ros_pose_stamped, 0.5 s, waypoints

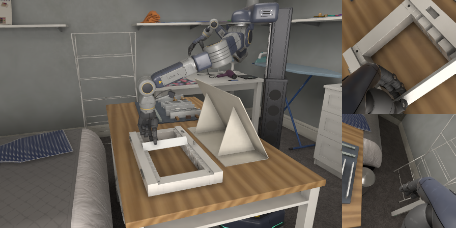R 398 -380 328, 0 0 -100, 100 0 0, 96, tips 15 -12 123, 21 106 124, 4 106 125, -13 107 122, -28 104 102. L 378 611 59, -30 42 -85, -45 73 52, 2, tips 16 -39 124, 24 -56 125, 7 -56 125, -10 -42 56, -22 -42 51. Base. Camera 32 1495 490, 28 -91 -31, -96 -29 -2
right_pose: {position: {x: 0.3984, y: -0.3797, z: 0.3276}, orientation: {x: 0.707, y: 0.707, z: 0.001, w: 0.001}}
right_gripper: {position: 0.0960}
right_thumb: {thumb_x: 0.0149, thumb_y: -0.0121, thumb_z: 0.1231}
right_index: {index_x: 0.0211, index_y: 0.1057, index_z: 0.1242}
right_middle: {middle_x: 0.0040, middle_y: 0.1063, middle_z: 0.1253}
right_ring: {ring_x: -0.0125, ring_y: 0.1067, ring_z: 0.1216}
right_little: {little_x: -0.0281, little_y: 0.1044, little_z: 0.1022}
left_pose: {position: {x: 0.3777, y: 0.6108, z: 0.0589}, orientation: {x: 0.266, y: -0.925, z: -0.255, w: 0.089}}
left_gripper: {position: 0.0017}
left_thumb: {thumb_x: 0.0156, thumb_y: -0.0394, thumb_z: 0.1242}
left_index: {index_x: 0.0237, index_y: -0.0563, index_z: 0.1251}
left_middle: {middle_x: 0.0067, middle_y: -0.0558, middle_z: 0.1252}
left_ring: {ring_x: -0.0099, ring_y: -0.0422, ring_z: 0.0561}
left_little: {little_x: -0.0219, little_y: -0.0420, little_z: 0.0506}
base: {forward: 0.0000, left: 0.0000, turn_left: 0.000}

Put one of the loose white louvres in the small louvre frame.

right_pose: {position: {x: 0.3985, y: -0.3798, z: 0.3276}, orientation: {x: 0.707, y: 0.707, z: 0.000, w: -0.001}}
left_pose: {position: {x: 0.3743, y: 0.6150, z: 0.0526}, orientation: {x: 0.266, y: -0.925, z: -0.255, w: 0.089}}
left_gripper: {position: 0.0000}
left_thumb: {thumb_x: 0.0176, thumb_y: -0.0494, thumb_z: 0.1212}
left_index: {index_x: 0.0227, index_y: -0.0518, index_z: 0.1233}
left_middle: {middle_x: 0.0063, middle_y: -0.0508, middle_z: 0.1231}
left_ring: {ring_x: -0.0100, ring_y: -0.0428, ring_z: 0.0561}
left_little: {little_x: -0.0212, little_y: -0.0411, little_z: 0.0509}
base: {forward: 0.0001, left: 0.0000, turn_left: 0.000}
